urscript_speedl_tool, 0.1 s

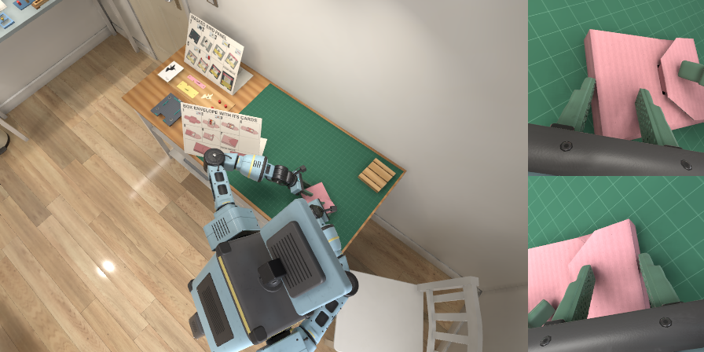R 204 1538 490, 42 82 38, 42 19 -89, 49. L 134 1545 594, 70 70 -12, 8 -24 -97, 45. Base. Camera 2399, -6 91 40, 100 6 0

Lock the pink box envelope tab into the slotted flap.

speedl(in_tool([0.000, 0.000, 0.000, 0.00, 0.00, 0.00]), a=5) # right
rq_move(142) # right
speedl(in_tool([0.000, 0.000, 0.000, 0.00, 0.00, 0.00]), a=5) # left
rq_move(154) # left
set_base([0.000, 0.000, 0.00])
